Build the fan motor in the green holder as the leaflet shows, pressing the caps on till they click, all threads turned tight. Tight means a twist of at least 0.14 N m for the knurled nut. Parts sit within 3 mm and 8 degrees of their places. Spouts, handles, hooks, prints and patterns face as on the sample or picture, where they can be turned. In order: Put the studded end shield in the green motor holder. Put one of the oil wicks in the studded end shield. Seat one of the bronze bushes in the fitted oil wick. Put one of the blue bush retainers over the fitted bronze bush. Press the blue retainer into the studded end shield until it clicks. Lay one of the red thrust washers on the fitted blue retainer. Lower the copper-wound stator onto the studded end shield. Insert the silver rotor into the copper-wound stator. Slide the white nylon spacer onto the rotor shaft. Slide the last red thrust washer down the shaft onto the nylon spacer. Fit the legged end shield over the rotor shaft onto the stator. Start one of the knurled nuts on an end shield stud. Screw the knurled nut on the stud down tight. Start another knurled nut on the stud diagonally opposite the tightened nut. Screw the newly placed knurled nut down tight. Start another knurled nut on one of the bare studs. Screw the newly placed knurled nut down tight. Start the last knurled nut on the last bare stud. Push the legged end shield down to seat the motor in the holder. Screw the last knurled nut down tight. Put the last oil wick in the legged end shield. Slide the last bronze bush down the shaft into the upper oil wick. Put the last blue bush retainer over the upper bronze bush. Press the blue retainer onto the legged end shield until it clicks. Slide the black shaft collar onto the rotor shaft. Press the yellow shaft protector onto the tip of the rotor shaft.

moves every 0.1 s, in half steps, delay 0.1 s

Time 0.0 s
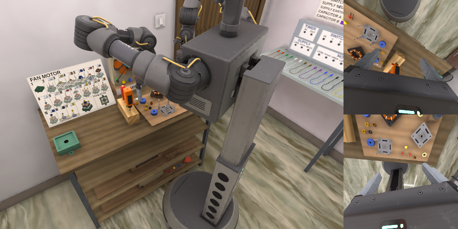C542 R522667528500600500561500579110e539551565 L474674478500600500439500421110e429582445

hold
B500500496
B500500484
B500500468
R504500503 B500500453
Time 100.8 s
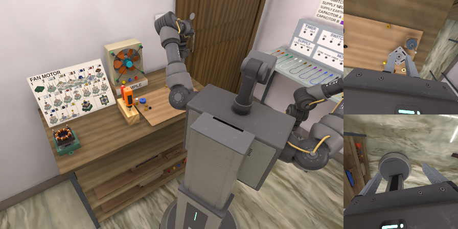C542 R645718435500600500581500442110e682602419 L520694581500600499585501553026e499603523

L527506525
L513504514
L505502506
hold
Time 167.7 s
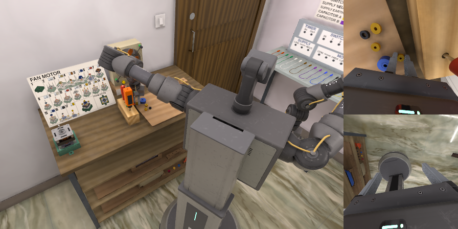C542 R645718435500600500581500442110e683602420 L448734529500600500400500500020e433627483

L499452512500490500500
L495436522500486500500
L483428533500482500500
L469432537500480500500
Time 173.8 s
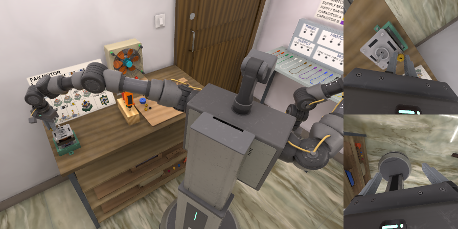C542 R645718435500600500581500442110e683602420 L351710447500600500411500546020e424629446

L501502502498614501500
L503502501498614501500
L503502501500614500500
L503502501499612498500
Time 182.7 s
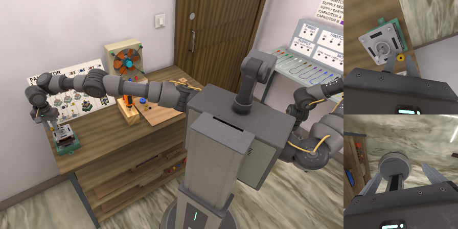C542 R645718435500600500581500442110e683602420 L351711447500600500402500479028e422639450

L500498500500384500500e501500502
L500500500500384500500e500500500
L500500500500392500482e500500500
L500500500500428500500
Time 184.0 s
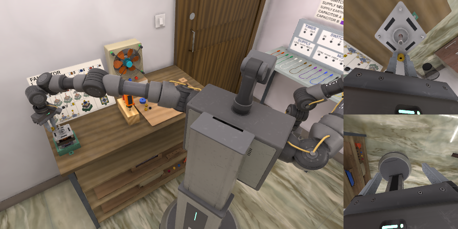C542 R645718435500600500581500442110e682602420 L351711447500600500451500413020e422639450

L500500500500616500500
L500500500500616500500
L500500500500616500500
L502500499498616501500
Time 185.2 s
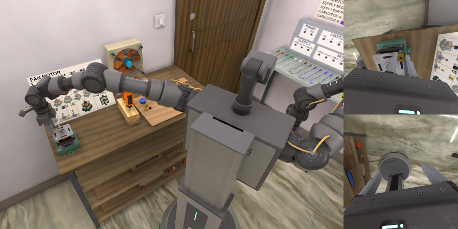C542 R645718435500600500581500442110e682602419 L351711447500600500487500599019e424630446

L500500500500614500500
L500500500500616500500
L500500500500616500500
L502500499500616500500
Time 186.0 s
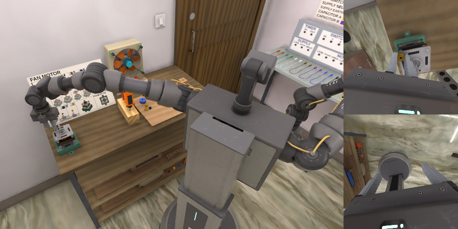C542 R645718435500600500581500442110e682602420 L351711447500600500600500505019e424630446

L501500502500528500500
hold
L499498498500492500500
L499498498500454500500
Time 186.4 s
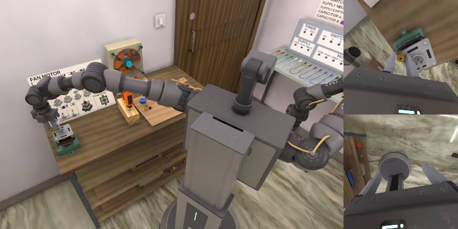C542 R645718435500600500581500442110e682602420 L351711447500600500599500485028e424630446

L500500500500412500500
L500500500500388500500e494522505
L500500500500386500500
L502500499500386500500e494534514
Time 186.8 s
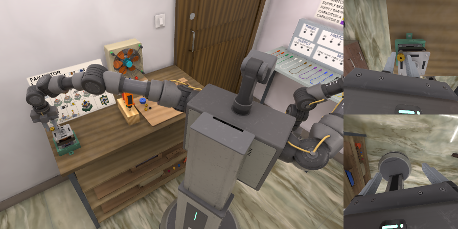C542 R645718435500600500581500442110e683602420 L351711447500600500584500554028e423634447

L502500499500386500500
L501500502500384500500
L500500500500386500500e498516510
L500500500500386500500e501500502
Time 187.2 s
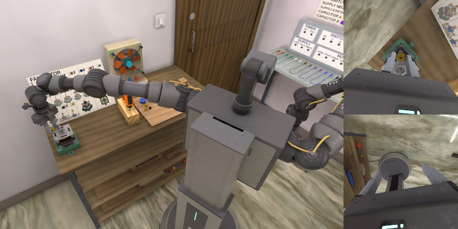C542 R645718435500600500581500442110e683602420 L351711448500600500517500598028e422640450

L501498497500386500500e502496499
L502500499500386500500e502502504
L500500500500386500500e499498498
L501500502500386500500e500498500
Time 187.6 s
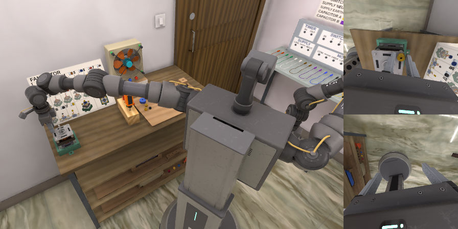C542 R645718435500600500581500442110e683602420 L351711447500600500440500580028e422640450

L500500500500384500500e501500502
L500498500500384500500e498502501
L500500500502384499500e500502500
L500500500502386499500e502498499
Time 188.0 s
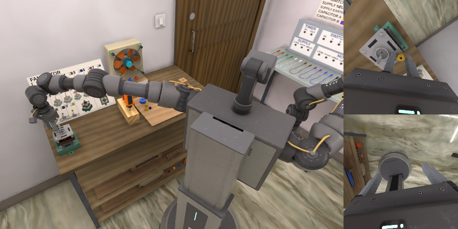C542 R645718435500600500581500442110e682602420 L351711447500600500402500520028e422640450

L500500500500384500500e500498500
L501498497500386500500e502502504
L502500499500384500500e500500500
L500500500500384500500e499498498
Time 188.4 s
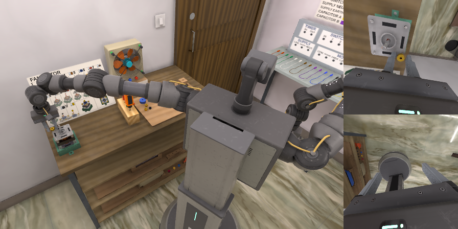C542 R645718435500600500581500442110e683602420 L352711447500600500426500433028e422640450

L500498500500392500482e500498500
L500500500502428499500
L500500500502470499500
L500500500500494500500
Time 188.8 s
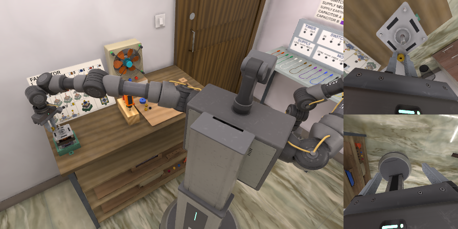C542 R645718435500600500581500442110e683602420 L351711447500600500469500405020e422640450

hold
L500500500500500500500
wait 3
L500500500500546500500
L500500500500592500500
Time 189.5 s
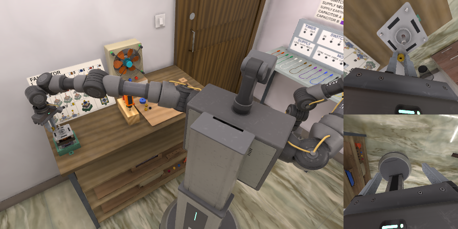C542 R645718435500600500581500442110e683602420 L351711447500600500467500405019e422640450

L500500500500614500500
L500500500500616500500
L500500500500614500500
L500500500500616500500
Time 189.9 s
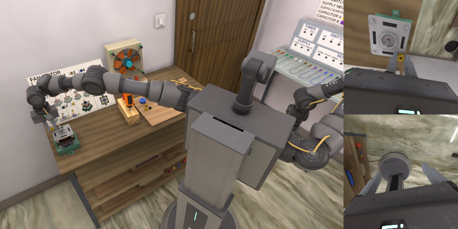C542 R645718435500600500581500442110e682602420 L351711447500600500409500458019e423634447

L500500500500616500500
L500500500498614501500
L500500500498616501500
L500500500500616500500
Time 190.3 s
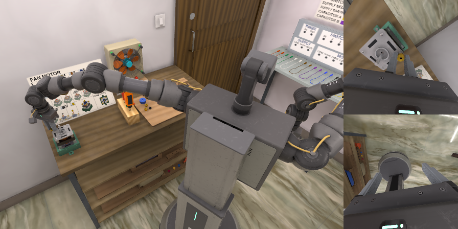C542 R645718435500600500581500442110e682602420 L351711447500600500408500539019e424630446

L502500499500614500500
L502500499500614500500
L502500499500614500500
L502500499500614500500
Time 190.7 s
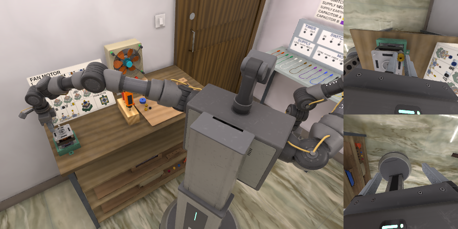C542 R645718435500600500581500442110e683602420 L351711447500600500467500594019e424629446

L502500499500614500500
L502500499500616500500
L502500499500616500500
L502500499498616501500
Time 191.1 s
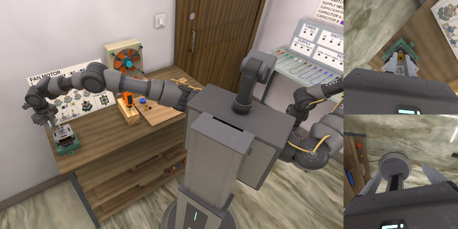C542 R645718435500600500581500442110e683602420 L351711447500600500556500583019e424629446

L502500499498614501500
L502500499500614500500
L502500499500616500500
L502500499500608500510
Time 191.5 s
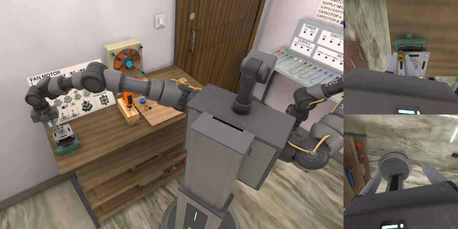C542 R645718435500600500581500442110e683602420 L351711447500600500599500515019e424629446

L502500499500570500509
L502500499500528500500
hold
L500500500500492500500
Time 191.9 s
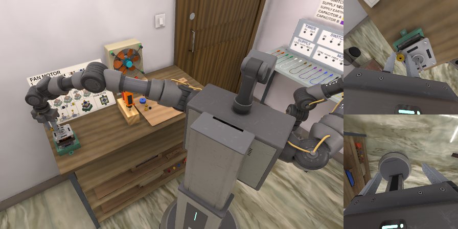C542 R645718435500600500581500442110e683602420 L352711447500600500599500483028e424629446

L500500500500452500500
L500500500500412500500e495522509
L500500500500390500500
L501500502500386500500
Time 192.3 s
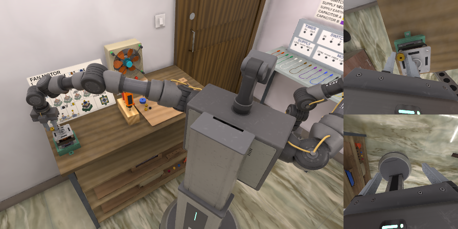C542 R645718435500600500581500442110e683602420 L352711447500600500597500525028e424631446

L500500500500384500500
L500500500500386500500
L500500500499386498500e495530518
L500500500500384500500e496520511
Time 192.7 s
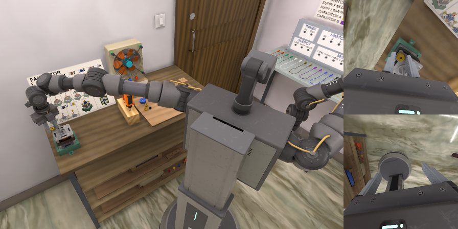C542 R645718435500600500581500442110e683602420 L351711447500600500537500593028e422639450

L500500500500386500500e500506504
L502500499500386500500e500500500
L501498497500386500500e500500500
L500498500500384500500e500498500
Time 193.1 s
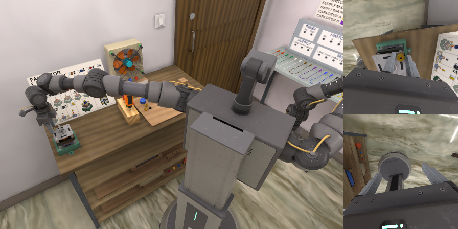C542 R645718435500600500581500442110e682602420 L352711447500600500457500590028e422640450

L500500500502386499500e500502500
L500500500500384500500e497502499
L500500500500384500500e500500500
L500500500500384500500e501500502
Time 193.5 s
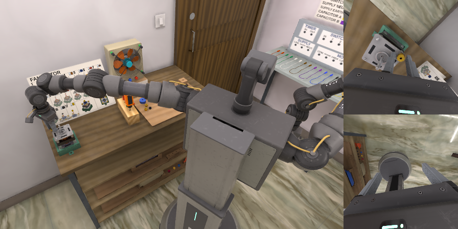C542 R645718435500600500581500442110e683602420 L351711447500600500408500539028e422640450

L502500499500384500500e499498498
L500500500500384500500e501500502
L500498500500386500500e497502499
L500498500502386499500e498500496
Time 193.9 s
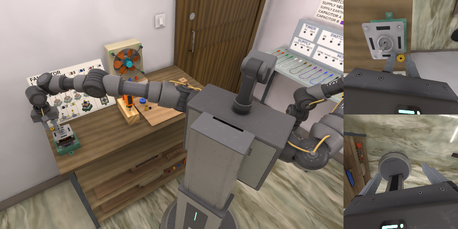C542 R645718435500600500581500442110e682602420 L351711447500600500414500450028e422640450

L502500499502384499500e501498497
L502500499500390500482e498504501
L500500500500428500500
L500500500500470500500
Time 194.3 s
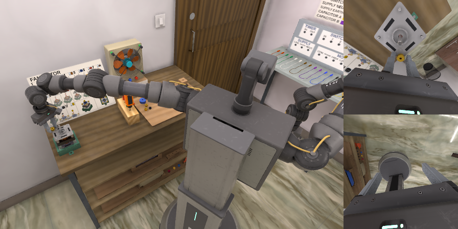C542 R645718435500600500581500442110e683602420 L352711447500600500464500407028e422640450

hold
hold
L500500500500500500500
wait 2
L500500500500546500500
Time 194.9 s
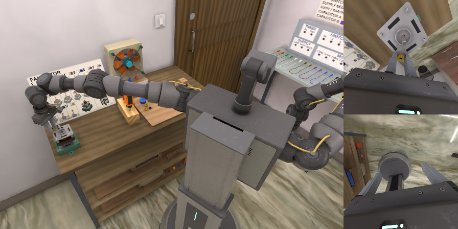C542 R645718435500600500581500442110e683602420 L351711447500600500470500404020e422641451

L500500500500592500500
L500500500500614500500
L500500500500616500500
L500500500500616500500
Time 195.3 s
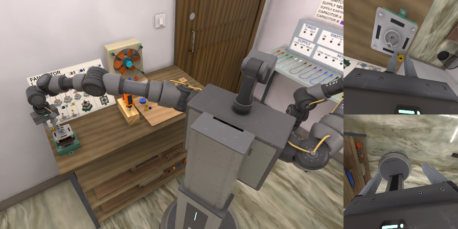C542 R645718435500600500581500442110e683602420 L351711447500600500420500440020e423636448

L500500500500616500500
L500500500500614500500
L500500500500616500500
L500500500500614500500
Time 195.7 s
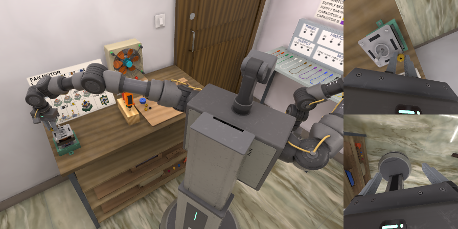C542 R645718435500600500581500442110e683602420 L351711447500600500402500518020e424631446

L502500499500616500500
L502500499500616500500
L502500499500614500500
L502500499500614500500
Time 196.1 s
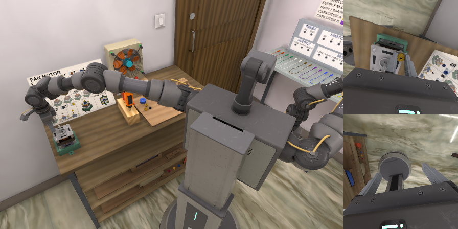C542 R645718435500600500581500442110e683602420 L351711447500600500448500585020e424630446

L502500499500614500500
L502500499500616500500
L502500499500616500500
L502500499500614500500
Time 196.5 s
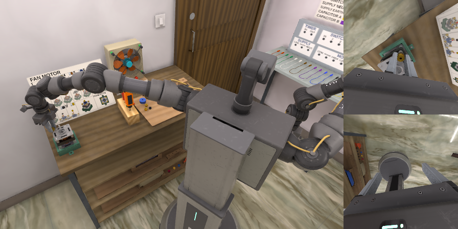C542 R645718435500600500581500442110e683602420 L351711447500600500527500596020e424630446

L502500499500616500500
L502500499500614500500
L502500499500616500500
L502500499500614500500
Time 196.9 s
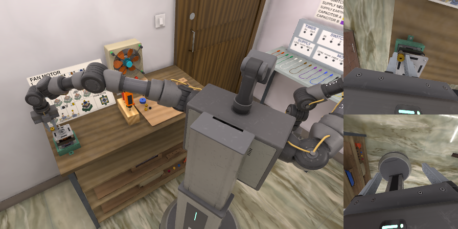C542 R645718435500600500581500442110e683602420 L351711447500600500589500545020e424630446

L502500499500608500510
L502500499500570500508
hold
L499500498500504500500
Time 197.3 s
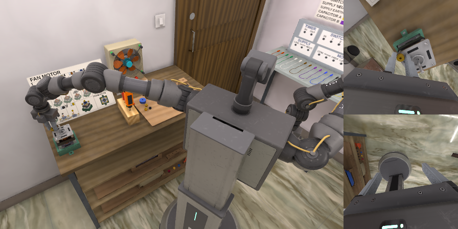C542 R645718435500600500581500442110e683602420 L352711447500600500599500485028e424630446

L499498498500492500500
L500500500500454500500
L500500500500412500500
L500500500500390500500
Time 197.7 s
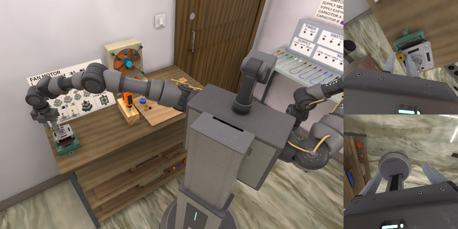C542 R645718435500600500581500442110e683602420 L351711447500600500599500516028e424631446

L500500500500384500500e494530510
L500500500500384500500
L500500500500384500500
L500500500500388500500
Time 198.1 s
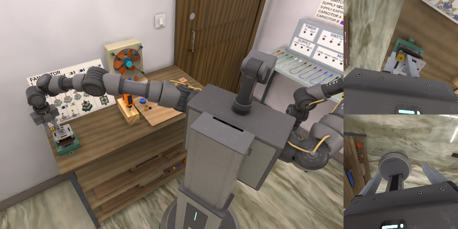C542 R645718435500600500581500442110e683602420 L351711447500600500563500578028e423636448

L502500499500386500500e499518512
L503500501500386500500e500504504
L502498499500386500500e500498500
L500498500500386500500e501500502
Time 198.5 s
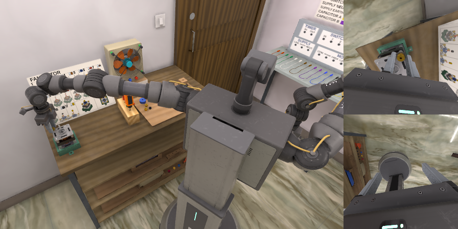C542 R645718435500600500581500442110e683602420 L352711447500600500486500599028e422640450

L499498498500384500500e499498498
L500500500500386500500e500498500
L500500500500386500500e500498500
L501500502502386499500e501502502
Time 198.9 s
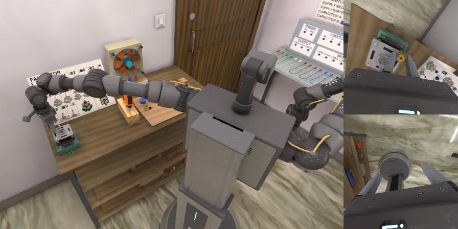C542 R645718435500600500581500442110e683602420 L351711447500600500412500548028e422640450

L500500500502384499500e500502500
L500500500500384500500e500498500
L500500500500384500500e500498500
L502500499500384500500e498504501
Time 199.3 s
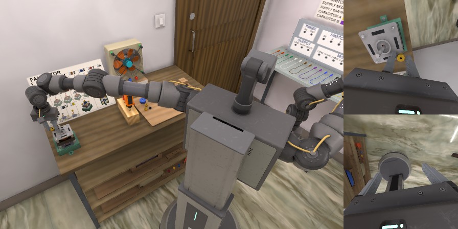C542 R645718435500600500581500442110e683602420 L351711447500600500403500478028e422640450

L502500499502384499500e499502498
L500500500502386499500e502498499
L499498498500394500482e501500502
L500500500500430500500
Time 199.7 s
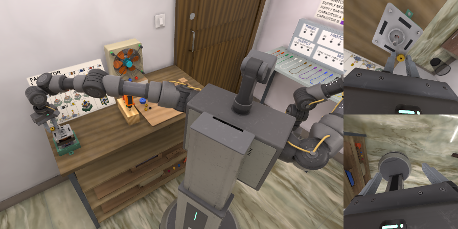C542 R645718435500600500581500442110e683602420 L351711447500600500458500409028e422640450

L500500500500470500500
L500500500500492500500
hold
hold
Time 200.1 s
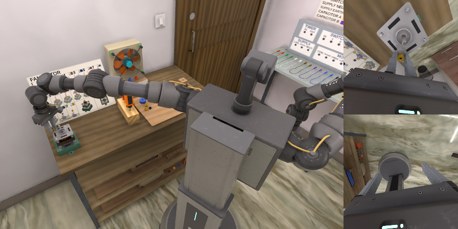C542 R645718435500600500581500442110e683602420 L351711447500600500471500404020e422641451

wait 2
L500500500500546500500
L500500500500590500500
L500500500500610500500
L500500500500612500500
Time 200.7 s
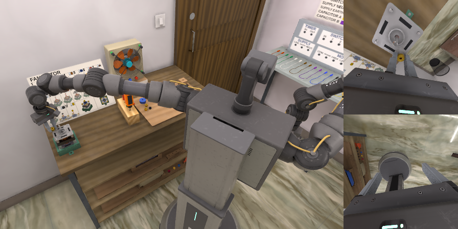C542 R645718435500600500581500442110e683602420 L351711447500600500435500424020e422638449

L500500500500612500500
L500500500500612500500
L500500500498614501500
L500500500498614501500
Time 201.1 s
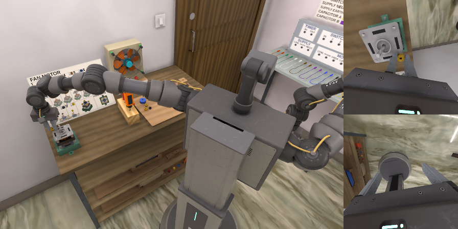C542 R645718435500600500581500442110e683602420 L351711447500600500400500505020e424631446

L500500500500612500500
L502500499500612500500
L502500499500612500500
L502500499500614500500
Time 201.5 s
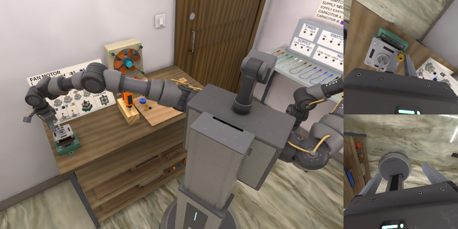C542 R645718435500600500581500442110e683602420 L351711447500600500427500569020e424630446

L502500499500612500500
L502500499498610501500
L502500499500588500500
L502500499500566500500
